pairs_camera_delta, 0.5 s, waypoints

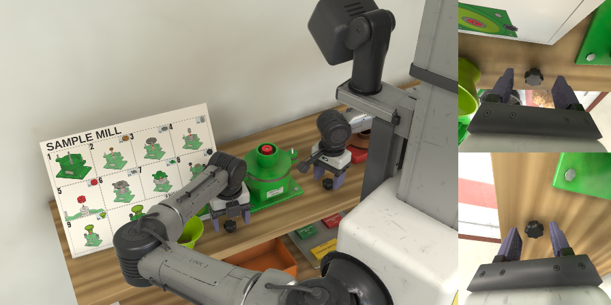R 275 70 1447, 5 77 63, -72 -41 56, 51. L 3 173 1344, 5 77 64, 96 -22 19, 69. Base. Camera 1026, -5 -77 -64

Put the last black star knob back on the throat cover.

R: position x=+1 y=+13 z=+10 rotation rx=+0.0 ry=+0.0 rz=+0.1 grip=-5 | L: position x=+0 y=+14 z=+10 rotation rx=+0.0 ry=-0.1 rz=+0.0 grip=-23 | base forward=+0 left=+0 turn_left=+0.0
